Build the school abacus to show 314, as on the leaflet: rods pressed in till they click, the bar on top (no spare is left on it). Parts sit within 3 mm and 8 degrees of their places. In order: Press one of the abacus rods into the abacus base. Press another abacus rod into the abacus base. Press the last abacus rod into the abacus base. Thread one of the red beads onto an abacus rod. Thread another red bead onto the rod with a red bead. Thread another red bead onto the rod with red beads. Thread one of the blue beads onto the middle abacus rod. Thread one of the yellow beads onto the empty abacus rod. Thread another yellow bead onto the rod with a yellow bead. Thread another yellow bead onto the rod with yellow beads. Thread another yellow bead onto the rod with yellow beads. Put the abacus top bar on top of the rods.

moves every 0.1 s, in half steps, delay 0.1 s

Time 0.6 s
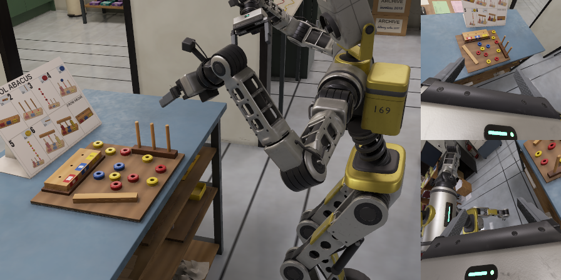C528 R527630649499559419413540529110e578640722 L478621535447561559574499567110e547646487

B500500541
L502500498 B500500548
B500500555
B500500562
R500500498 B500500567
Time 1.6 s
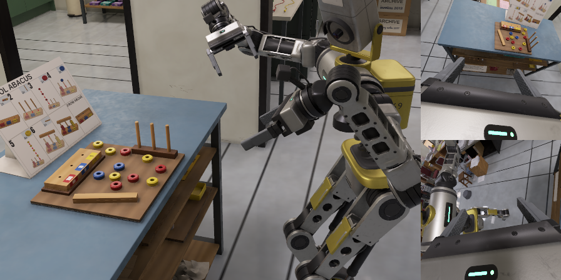C528 R515630608535559427409540489110e532640699 L521621484426561530537499593110e599646472

B500500582
B500500582
B500500581
B500500578
B500500575
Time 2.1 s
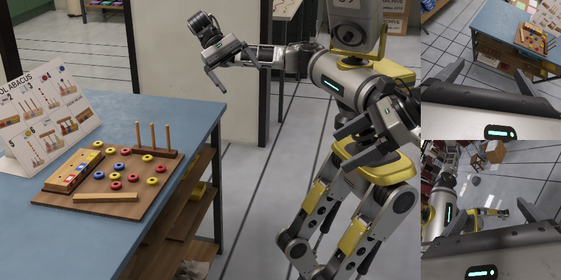C528 R518630579556559441417540461110e506640671 L561621463421561506507499600110e640646476

L500500502 B500500571
B500500567
B500500561
B500500555
L498500500 B500500549
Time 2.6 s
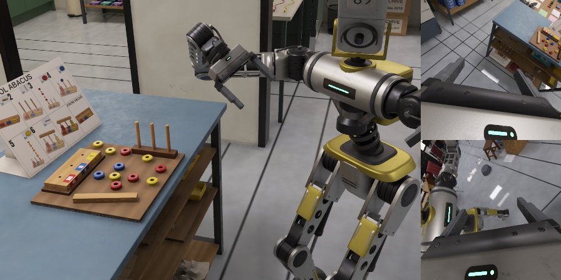C528 R527630557569559457429540442110e492640641 L598621456422561486482499598110e672646488

B500500542
B500500533
R498500502 L498500500 B500500525
B500500517
L496500500 B500500509
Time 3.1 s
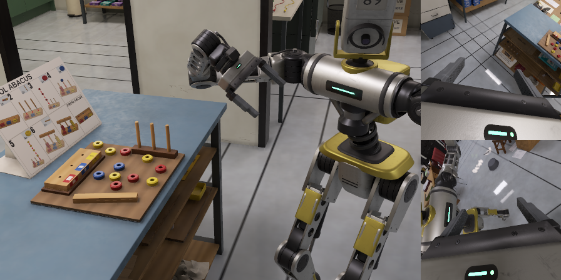C528 R533630547574559466438540433110e487640624 L617621456424561476469499595110e688646499

L498500500 B501500500
B504500491
R498500500 B509500481
B514500472
L496500498 B518499464
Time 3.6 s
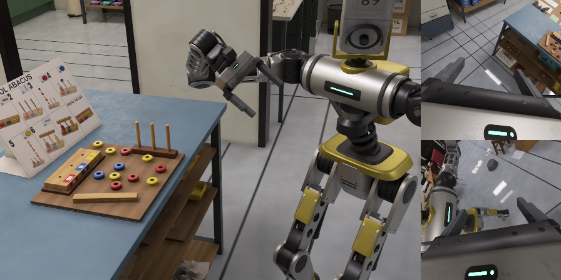C528 R530630547573559464436540435110e486640624 L611621454424561478471499596110e686646496

R498500500 B521499456
B524499449
L498502500 B528499442
B531498435
L496500500 B534498430
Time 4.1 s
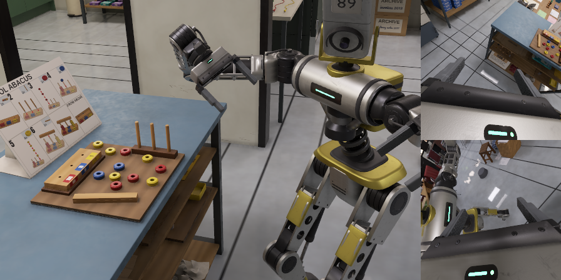C528 R511629555565559451424540448110e483640638 L572621448421561493490499599110e657645477

R498500502 B536497426
B537497423
B538497420
B538497419
B539497418
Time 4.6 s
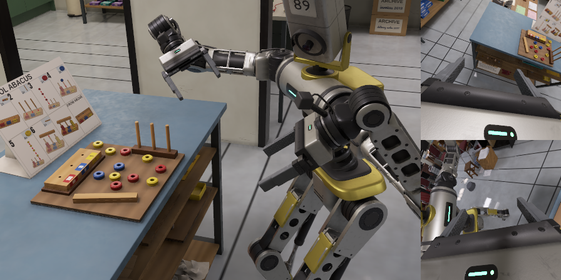C528 R485630573548559435413540472110e482640660 L513621453422561516519499598110e604645457

B538497419
B538497421
B536498424
B534498428
R502500500 B532498433
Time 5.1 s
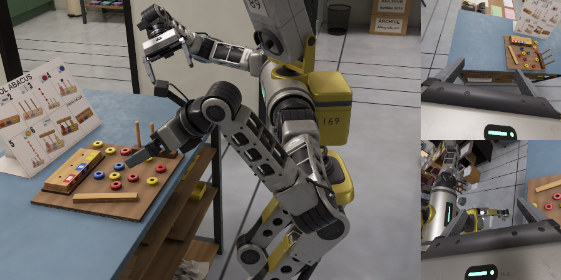C528 R465630599526559423408540499110e488640683 L456621476430561538547499588110e543645453

B530498439
B526499445
L502500498 B523499452
B519499460
B515499468
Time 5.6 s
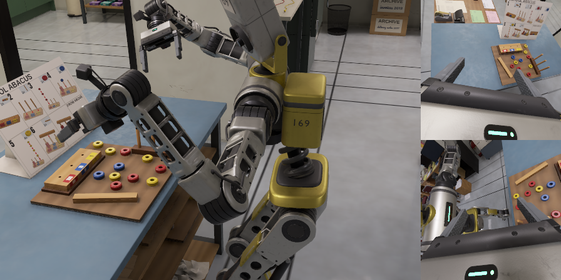C528 R457630620510559419410540518110e497640698 L422621502440561552565499576110e500645461

R500500498 B511500477
B507500486
L502500496
hold
hold
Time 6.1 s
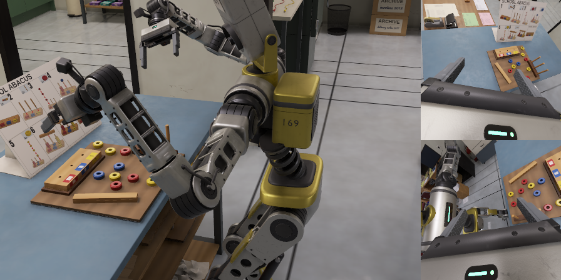C528 R455630627505558419411540524110e501640703 L413621510443561555569499572110e485646467

hold
hold
hold
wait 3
Le490508504
hold
